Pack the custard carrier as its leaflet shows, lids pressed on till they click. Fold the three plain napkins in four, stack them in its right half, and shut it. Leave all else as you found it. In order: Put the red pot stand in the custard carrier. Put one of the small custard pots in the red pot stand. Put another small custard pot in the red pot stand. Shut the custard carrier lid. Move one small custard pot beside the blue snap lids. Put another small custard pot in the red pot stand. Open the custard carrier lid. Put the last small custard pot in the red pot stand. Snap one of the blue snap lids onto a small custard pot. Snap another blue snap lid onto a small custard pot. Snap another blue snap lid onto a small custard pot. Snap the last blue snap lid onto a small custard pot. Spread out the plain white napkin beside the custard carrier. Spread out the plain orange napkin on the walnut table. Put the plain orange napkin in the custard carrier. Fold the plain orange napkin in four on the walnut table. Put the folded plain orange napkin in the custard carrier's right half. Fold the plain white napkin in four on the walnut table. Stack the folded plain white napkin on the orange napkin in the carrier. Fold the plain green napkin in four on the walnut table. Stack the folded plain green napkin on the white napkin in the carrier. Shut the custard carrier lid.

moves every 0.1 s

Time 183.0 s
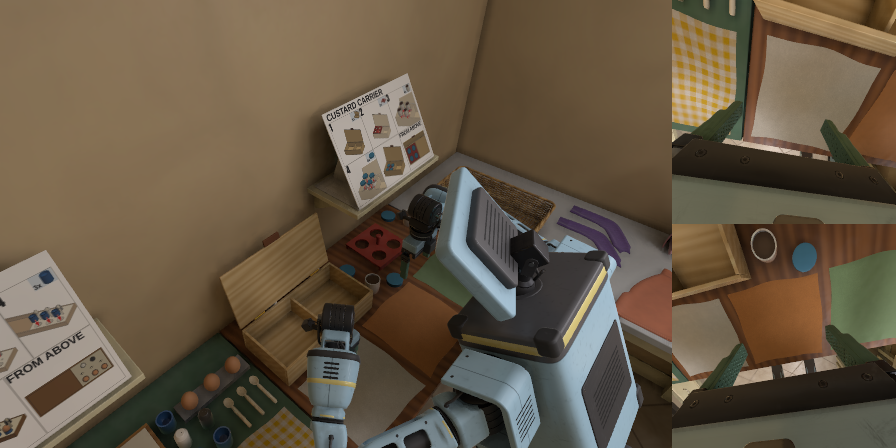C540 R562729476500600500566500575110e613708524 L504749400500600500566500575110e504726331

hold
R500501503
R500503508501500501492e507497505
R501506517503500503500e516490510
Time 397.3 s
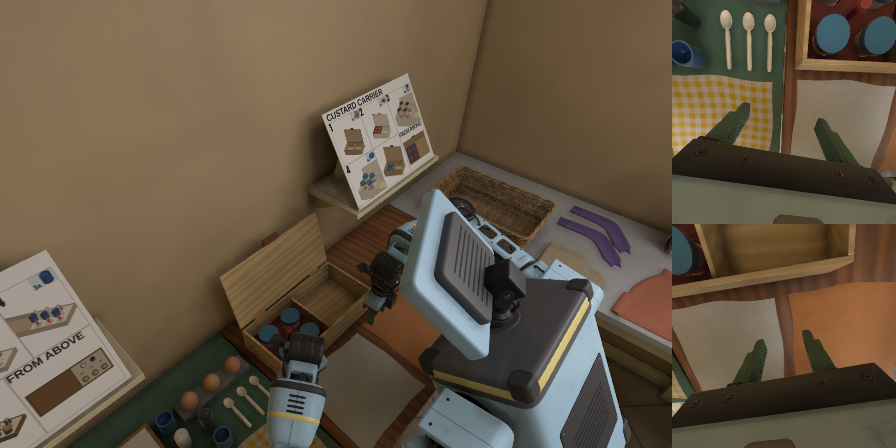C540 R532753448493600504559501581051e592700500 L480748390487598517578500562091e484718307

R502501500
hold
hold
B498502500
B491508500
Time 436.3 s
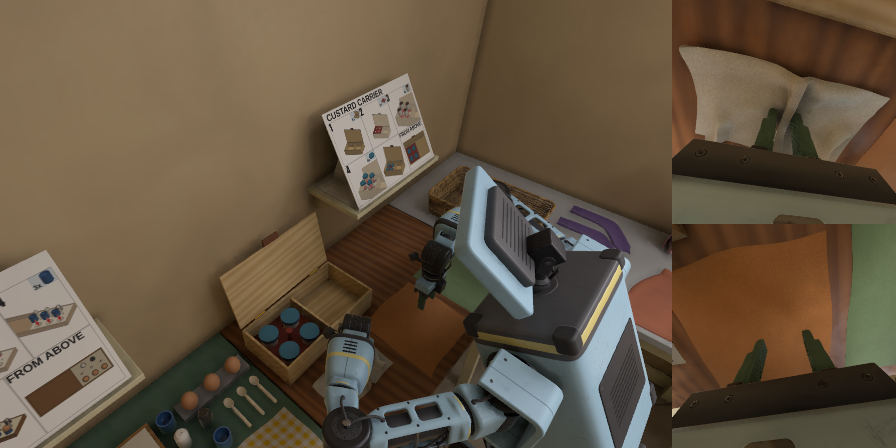C540 R575769474500600500566500575051e629705530 L516782419500600500566500575021e509713343

L500504500500500500495
hold
hold
L501503499
L501503499500500500493
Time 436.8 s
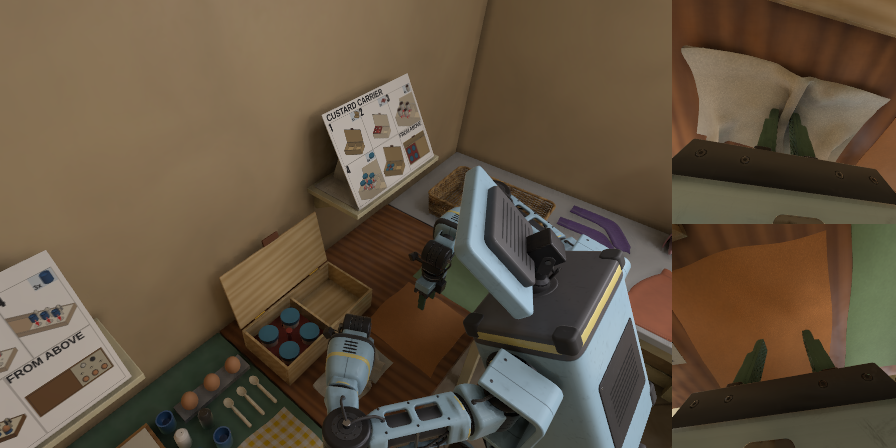C540 R575769474500600500566500575051e629705530 L516782418500600500566500575011e509713343

L500503500
hold
L500504500
L500504500500500499496
L500503500500500499504
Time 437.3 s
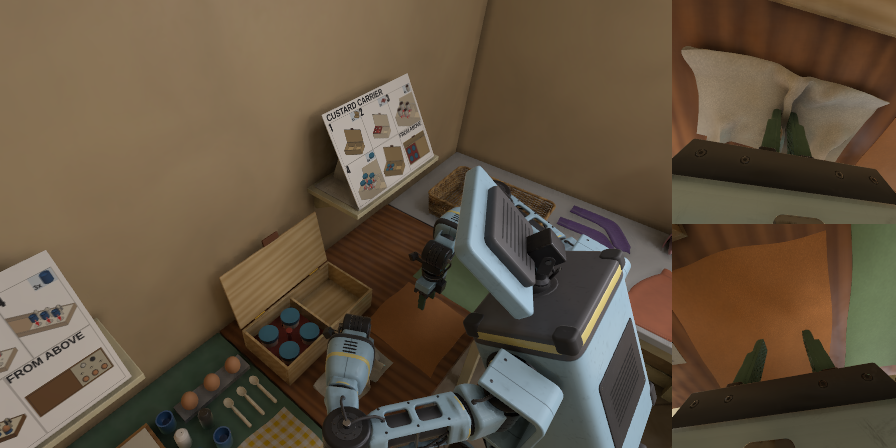C540 R575768474500600500566500575051e629705530 L516782418500600500566500575010e509713343

L500503500500500500504
hold
L500503500500500500490
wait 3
L500504500
hold
hold
L500500500
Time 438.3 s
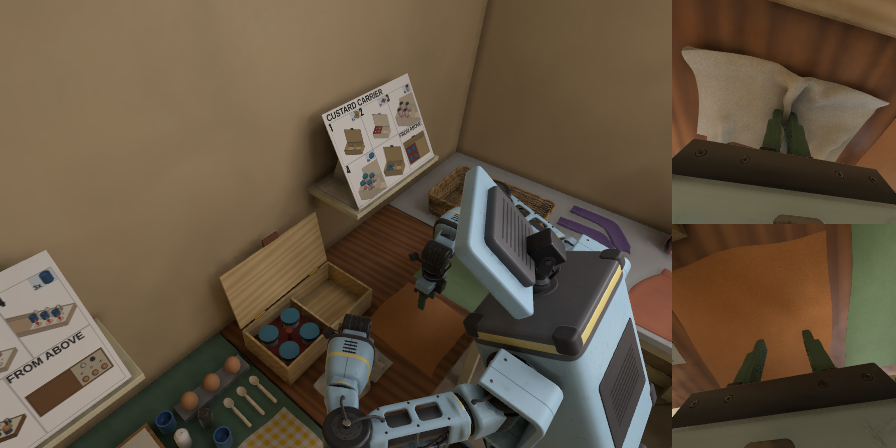C540 R575769474500600500566500575051e629705530 L516782418500600500566500575009e509714343

L501499500
L501496500
L500491500
L500486501
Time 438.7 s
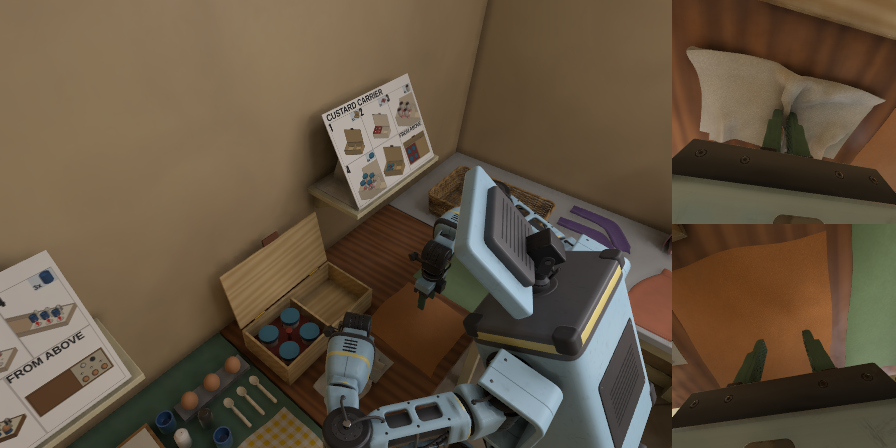C540 R575769474500600500566500575051e629705530 L517780419500600500566500575009e509713342

L500485501
L500484500
L500482500
L499480501
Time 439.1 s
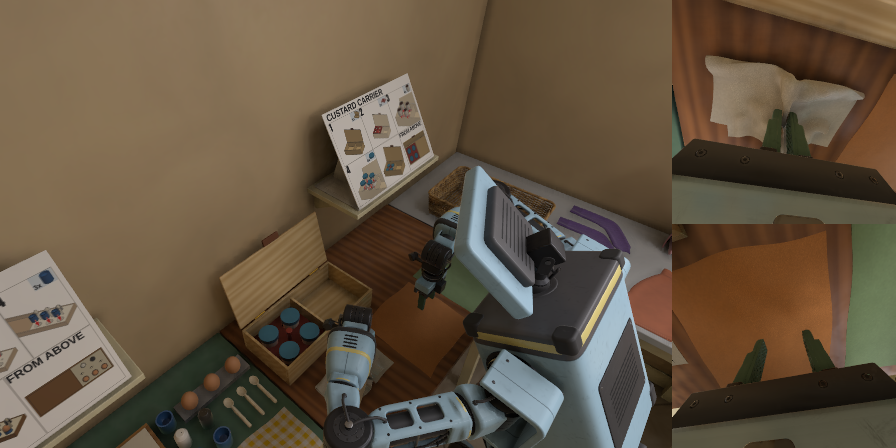C540 R575769474500600500566500575051e629705530 L517772419500600500566500575009e509711342

L499479502
L499477502
L499476502e501489502
L499476502e501486503
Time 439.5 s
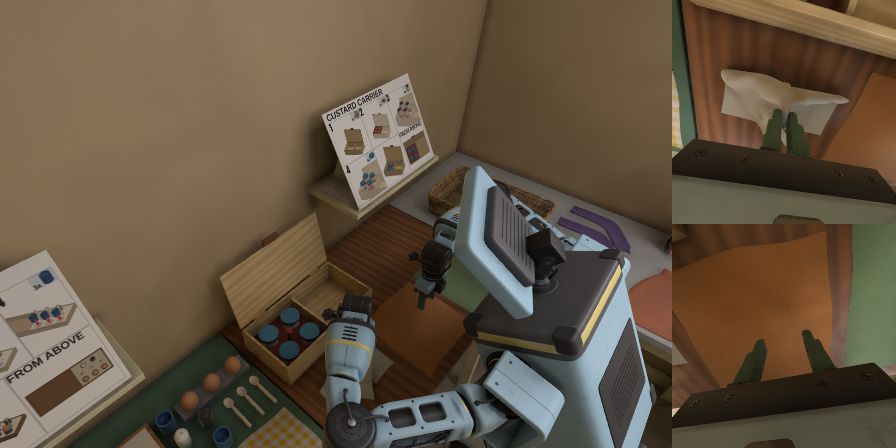C540 R575768474500600500566500575051e629705530 L516762420500600500566500575009e509707342

L500476502e501488503
L500476502e500493503
L499476502e500493504
L499476502e501489503
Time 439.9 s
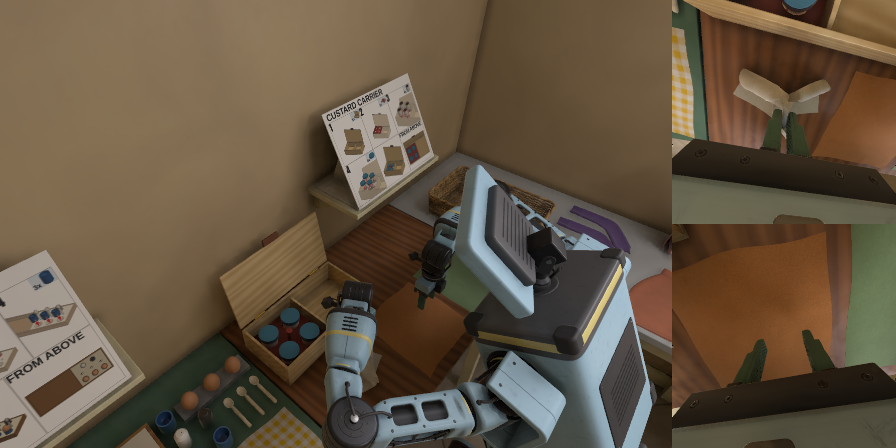C540 R575768474500600500566500575051e629704530 L516751421500600500566500575009e510702344

L499477502
L499479502
L499482502
L499488501
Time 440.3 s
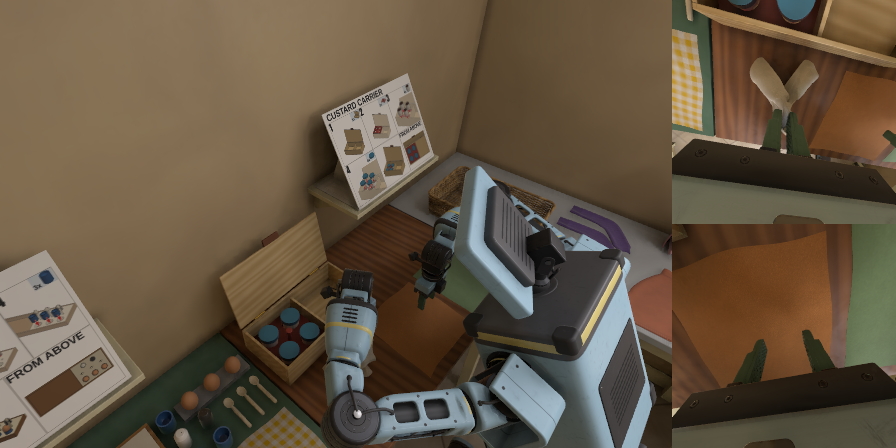C540 R575768474500600500566500575051e629705530 L515742421500600500566500575009e510699345

L500492501
L500496501
hold
hold
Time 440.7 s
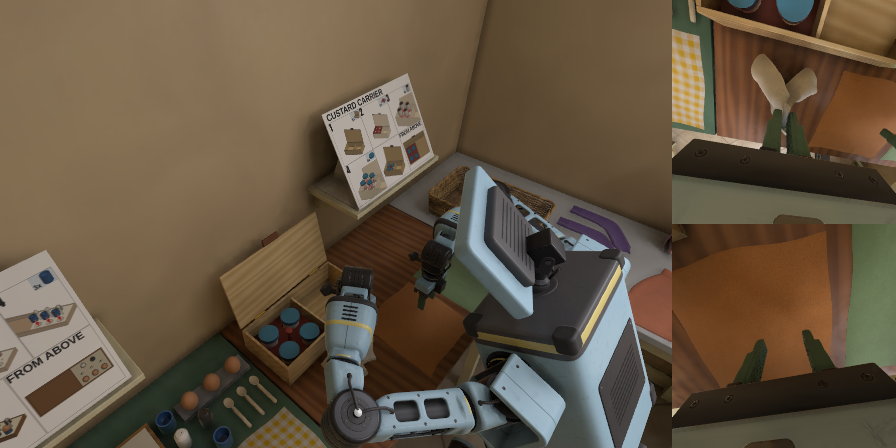C540 R575769474500600500566500575051e629705530 L515741422500600500566500575009e510698346

hold
hold
hold
hold
hold
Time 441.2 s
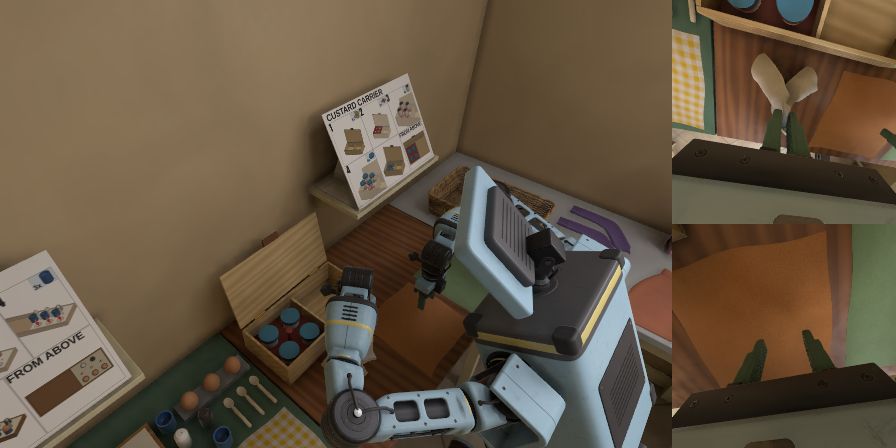C540 R575769474500600500566500575051e629705530 L515741422500600500566500575009e510698346

R497499498500498501500
R494497495501496502500
R490494490502493504500
R486492486503489506500
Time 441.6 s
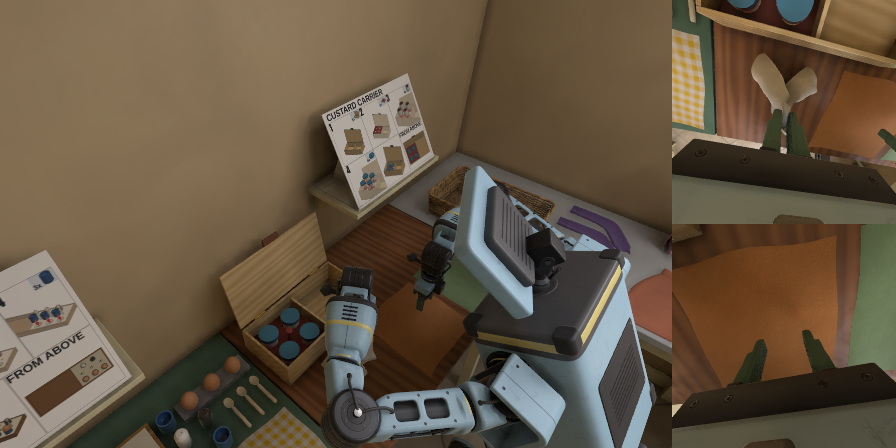C540 R572767472496600502561501579051e626704528 L515741422500600500566500575009e510698346

R483491484503488506500
R482490483503487507500
R482490483503487507500
R482491483503487507500
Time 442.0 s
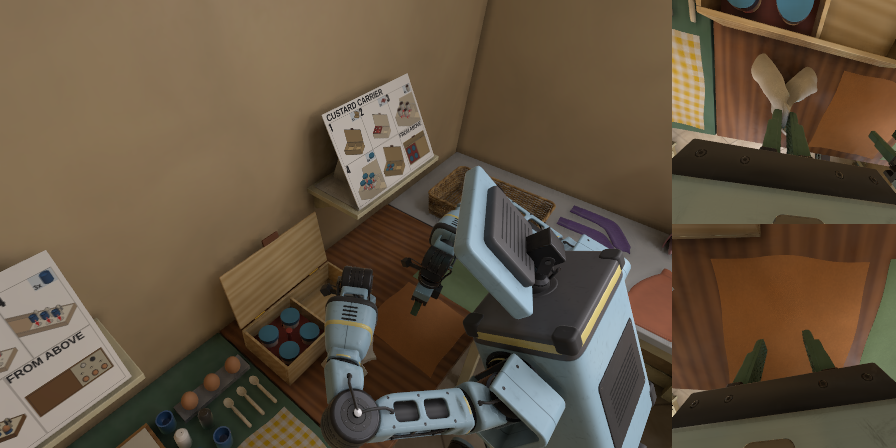C540 R565763464486599505544502590051e620701523 L515741422500600500566500575009e510698346

R482491482503487507500
R482490482503487507500
R482490483503487507500
R484491485503489506500e491492489
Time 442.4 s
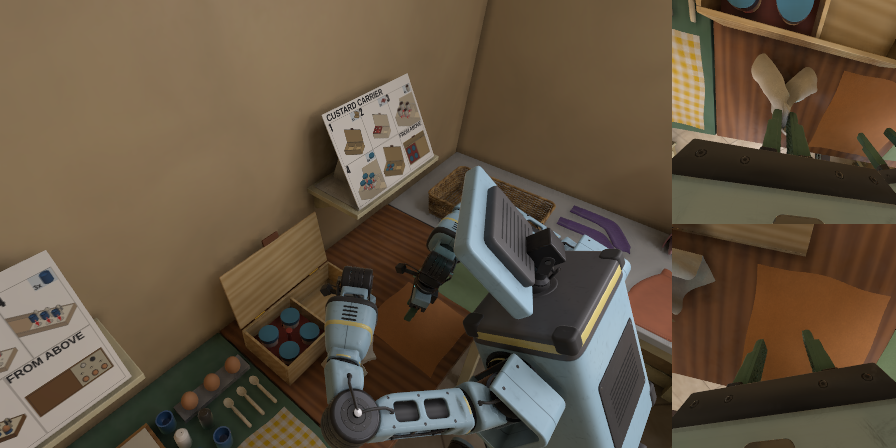C540 R557759456474597505525501597051e615699518 L515741422500600500566500575009e510698346

R488494489502492504500
R493497493501495503500
R497498497501497502500
hold
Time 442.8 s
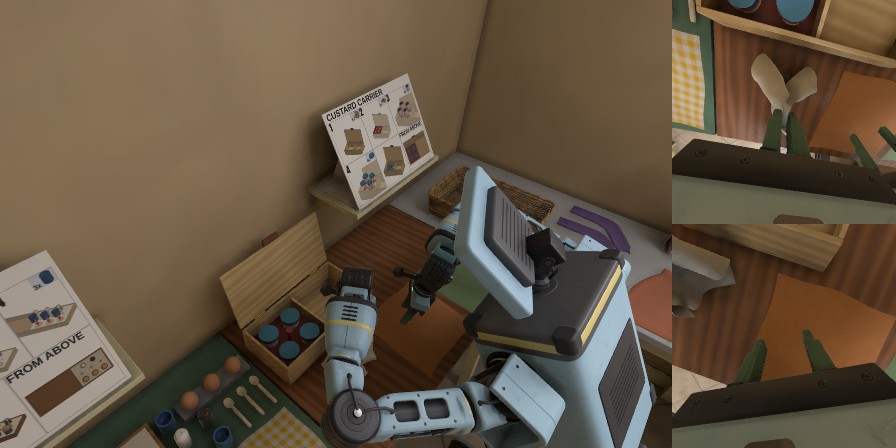C540 R553757453469595505516500599051e613697515 L515741422500600500566500575009e510698346

R500500500
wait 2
L499498500
L498496500
L497492501
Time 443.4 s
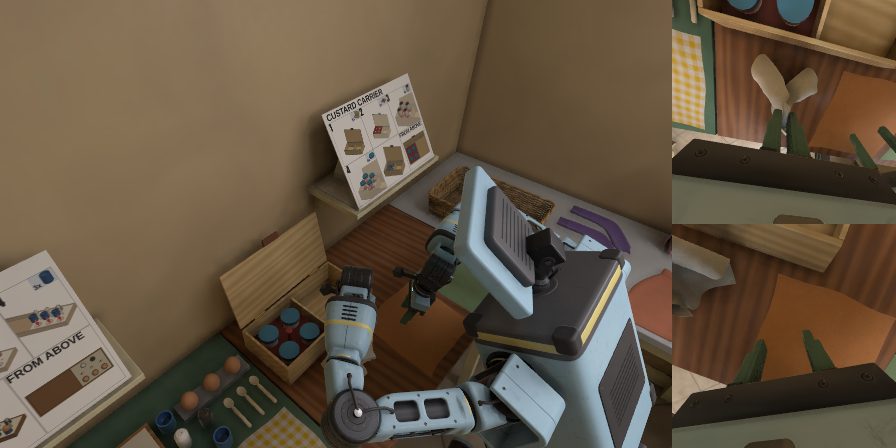C540 R553757453469595505516500599051e613697515 L515740422500600500566500575009e510698346

L495489502
L493486503
L493484503
L492483502
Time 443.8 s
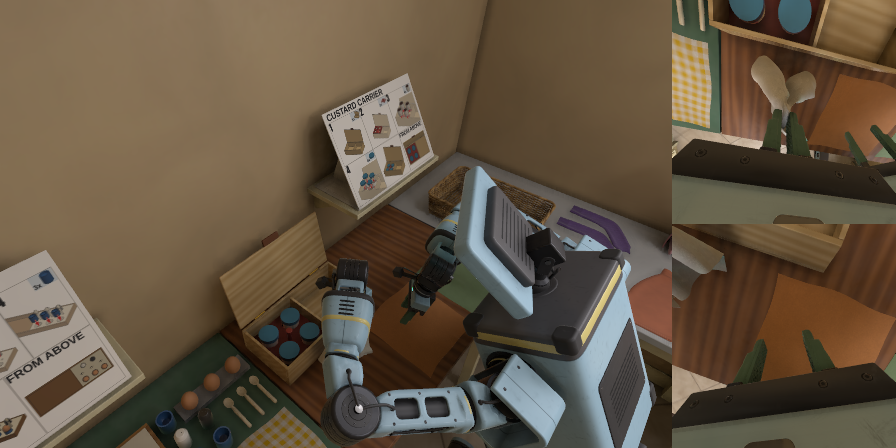C540 R553757453469595505516500599051e613697515 L512735423500600500566500575009e510696347

L492483502
L493485502
L495488503
L496492502
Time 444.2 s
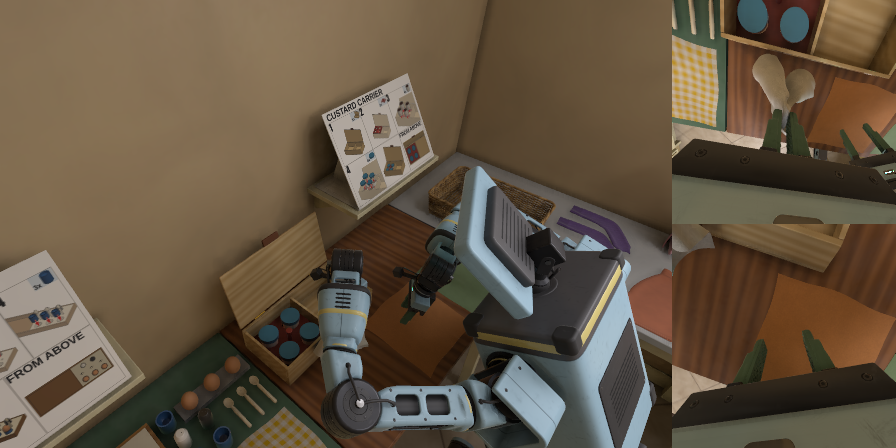C540 R553757453469595505516500599051e613697515 L509727424500600500566500575009e510694349

L497495501
L499497500
hold
hold
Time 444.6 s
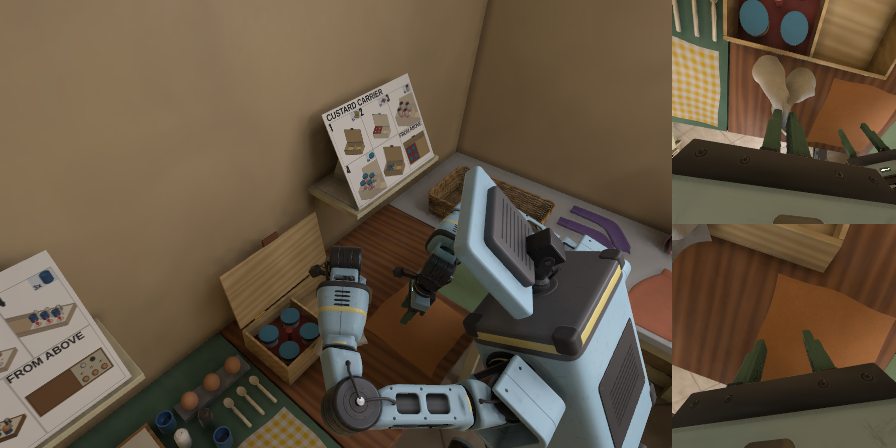C540 R553757453469595505516500599051e613697515 L508726424500600500566500575009e510693350

hold
hold
hold
hold
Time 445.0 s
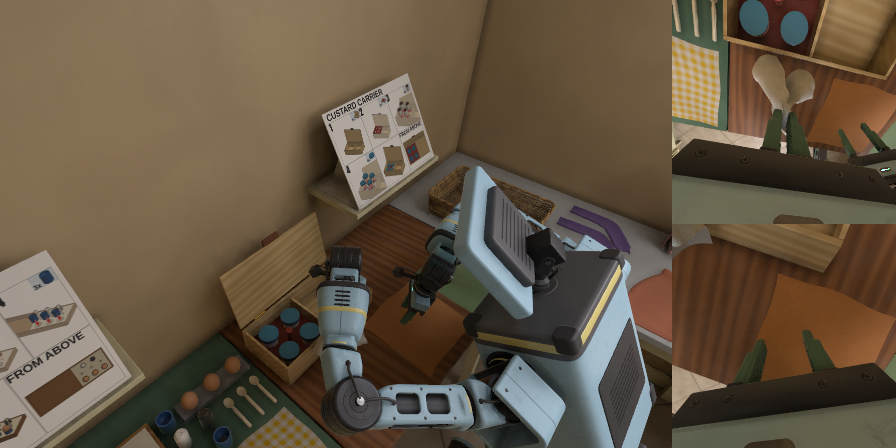C540 R553757453469595505516500599051e613697515 L508726424500600500566500575009e510693350

hold
hold
hold
hold
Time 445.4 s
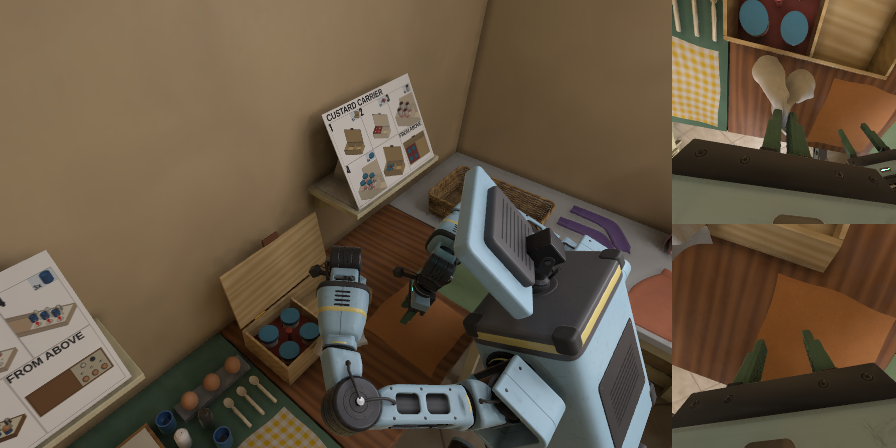C540 R553757453469595505516500599051e613697515 L508726424500600500566500575009e510693350

hold
hold
L499502500
L499505501e501497499
L499509501
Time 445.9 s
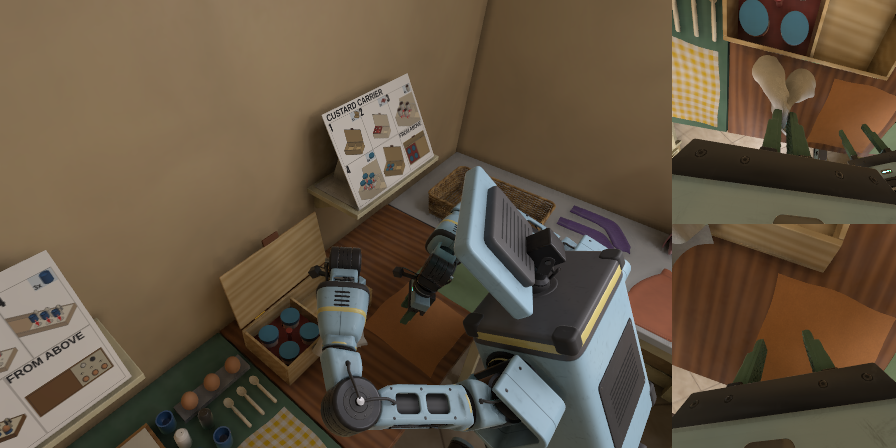C540 R553757453469595505516500599051e613697515 L508727424500600500566500575009e510693350

L498511501
L497516501
L498518501
L500518499
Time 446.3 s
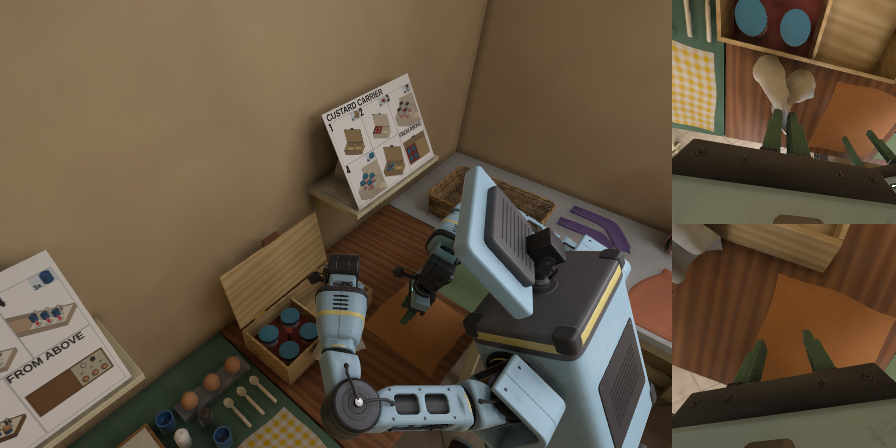C540 R553757453469595505516500599051e613697515 L507733425500600500566500575009e510695349

L503517496
L507515493
L510514490
L512513489499500499500
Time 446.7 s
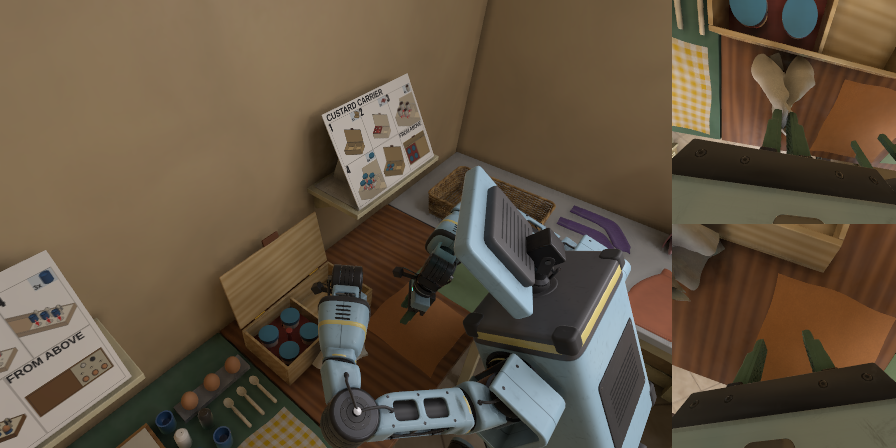C540 R553757453469595505516500599051e613697515 L510740422500600500566500575009e510699345

L513512488
L514512487
L514512487
L513512487
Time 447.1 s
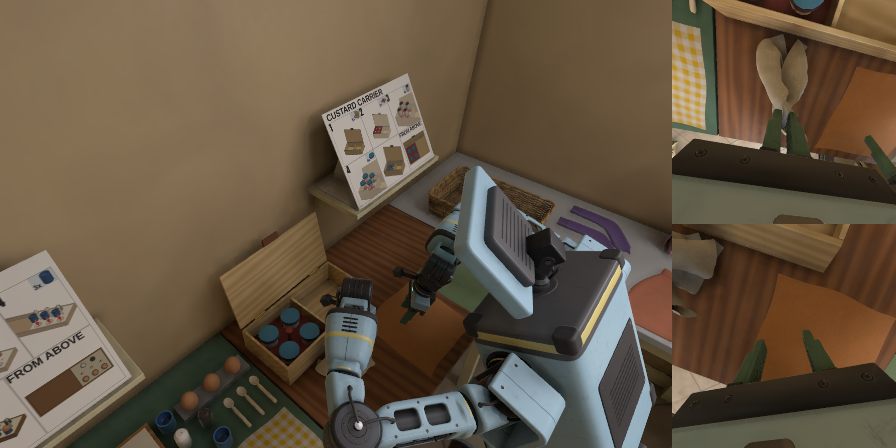C540 R553757453469595505516500599051e613697515 L516746416501600499566500575009e511701340

L513512487
L513513488
L512514488500500500500
L512514488
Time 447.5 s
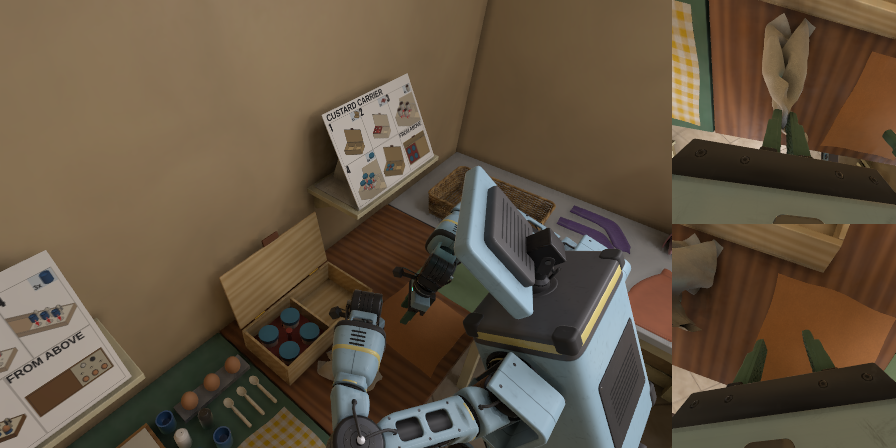C540 R553757453469595505516500599051e613697515 L522752411500600499566500575009e512705335

L513514488e504504488
L513514488e505501489
L513514489e504504489
L512513488
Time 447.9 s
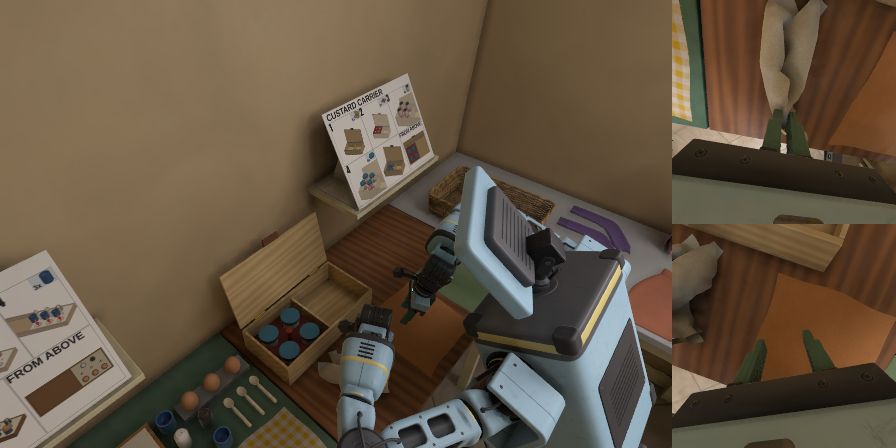C540 R553757453470595505516500599051e613698515 L528758405500600499566500575009e514706330

L512513488
L513514488
L513514488
L512513489
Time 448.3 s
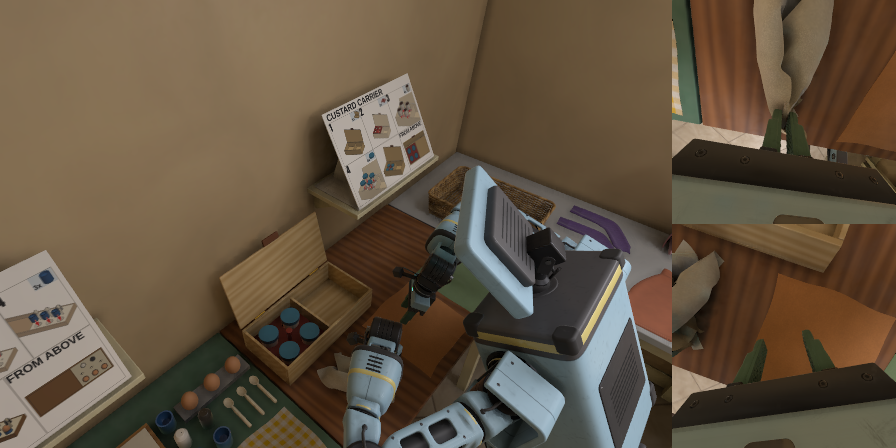C540 R553757453469595505516500599051e613697515 L533764400500600499566500575009e516709325

L508509493
hold
hold
L500500500
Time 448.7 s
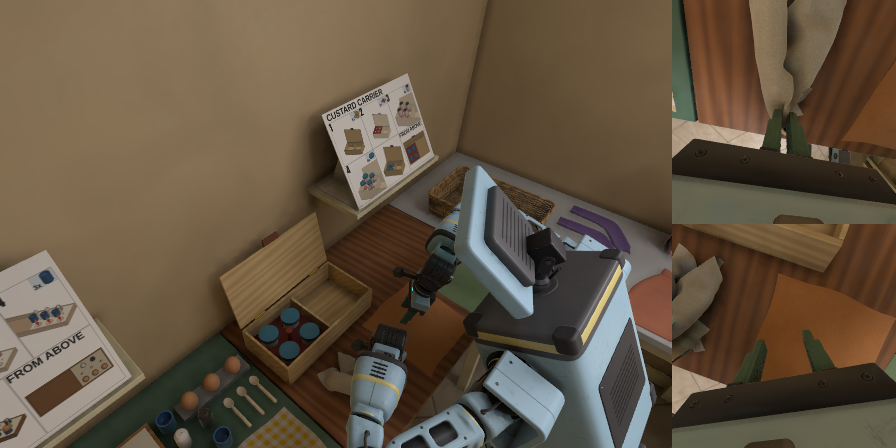C540 R553757453469595505516500599051e613697515 L535766398501600500566500575009e517710323

hold
hold
L499502501
L498504502
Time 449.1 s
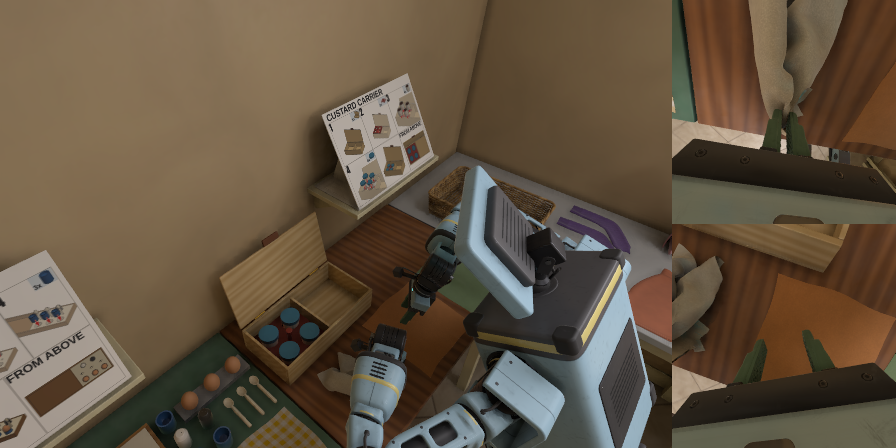C540 R553757453469595505516500599051e613697515 L535767398501600500566500575009e517711323

L496506504
L495507505
L494508505
L495508504
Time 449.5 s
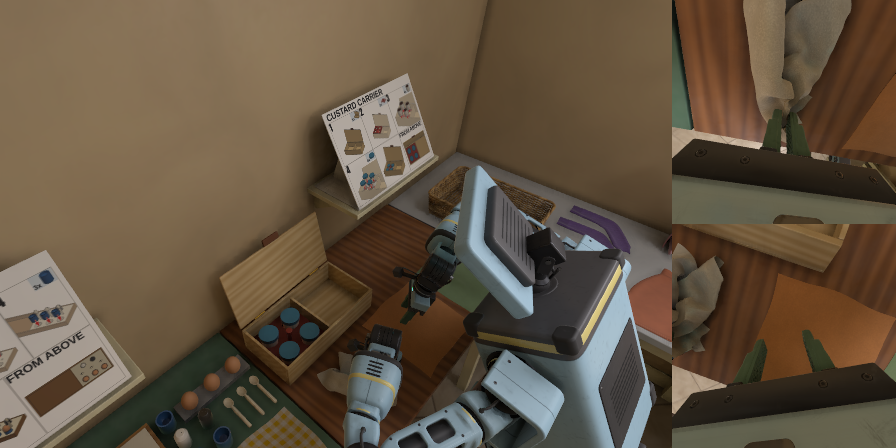C540 R553757453469595505516500599051e613697515 L533770400501600499566500575009e516711325

L496507504
L497504503501500501500
L498502501
hold
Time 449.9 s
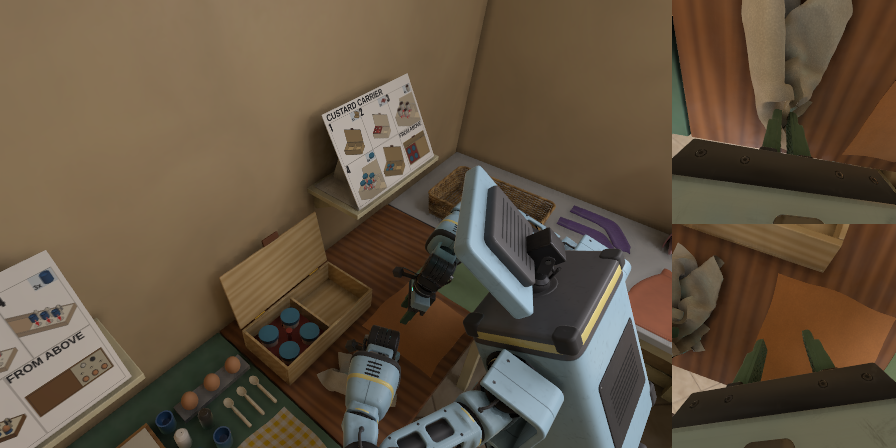C540 R553757453469595505516500599051e613697515 L532772401500600500566500575009e516712326

L500500500
hold
L500500501499500500515
L500499500499500500504
L500499500500500500525
